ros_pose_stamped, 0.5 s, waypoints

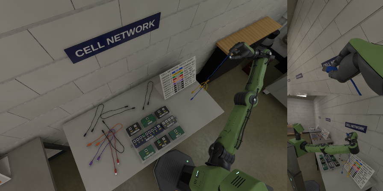R 255 -638 1535, 55 82 -17, 74 -37 57, 3, tips 16 34 124, 17 58 125, 6 45 62, -10 43 56. Base. Camera 459 58 2116, 18 -38 -91, -89 -46 2
pose: {position: {x: 0.2545, y: -0.6375, z: 1.5354}, orientation: {x: -0.536, y: -0.548, z: -0.632, w: 0.118}}
gripper: {position: 0.0027}
thumb: {thumb_x: 0.0164, thumb_y: 0.0339, thumb_z: 0.1241}
index: {index_x: 0.0167, index_y: 0.0580, index_z: 0.1254}
middle: {middle_x: 0.0064, middle_y: 0.0451, middle_z: 0.0624}
ring: {ring_x: -0.0101, ring_y: 0.0430, ring_z: 0.0557}
base: {forward: 0.0000, left: 0.0000, turn_left: 0.000}

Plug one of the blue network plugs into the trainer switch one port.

pose: {position: {x: 0.2526, y: -0.6382, z: 1.5346}, orientation: {x: -0.538, y: -0.545, z: -0.633, w: 0.116}}
gripper: {position: 0.0003}
thumb: {thumb_x: 0.0166, thumb_y: 0.0472, thumb_z: 0.1200}
index: {index_x: 0.0178, index_y: 0.0449, index_z: 0.1203}
middle: {middle_x: 0.0064, middle_y: 0.0451, middle_z: 0.0629}
ring: {ring_x: -0.0101, ring_y: 0.0428, ring_z: 0.0558}
